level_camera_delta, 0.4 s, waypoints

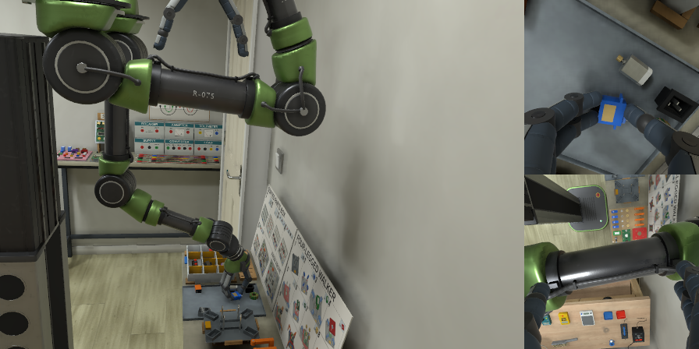R -106 7 772, 0 100 0, 98 0 19, 126, tips 0 -75 146, 12 74 147, -12 74 147. L -28 800 1211, 0 100 -1, 83 0 55, 23, tips 0 21 146, 12 -18 147, -12 -20 147. Base. Camera 1625, 2 30 95, 100 -8 0

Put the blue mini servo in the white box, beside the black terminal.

R500500500500500500500 L488461509499463496485t500494499i500504499m500506498 B500500500
